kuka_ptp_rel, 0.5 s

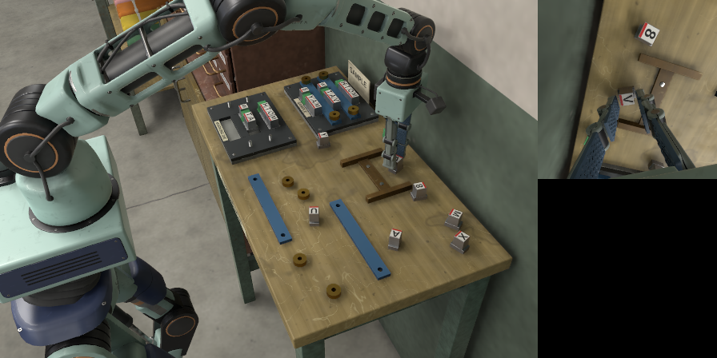R joints 15 60 29 69 -29 59 -105, 651 7 900, -1 1 -100, -85 -52 0, 30. Torso joints 409. Base. Camera 182 -706 1622, 19 71 -68, 94 -34 -9

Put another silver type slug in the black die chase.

PTP_REL {A1 -0.12, A2 0.28, A3 -0.05, A4 -0.30, A5 -0.04, A6 0.04, A7 -0.05}
GRIP(14.9)
